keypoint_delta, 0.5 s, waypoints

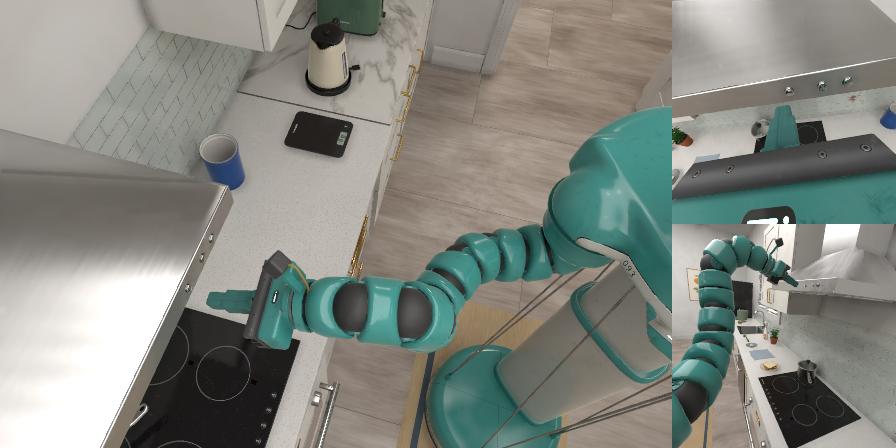R -171 673 257, -92 35 18, 19 0 98, 0. Camera 2325, 0 87 50, 100 0 0

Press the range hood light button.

R469504515499498500499498500
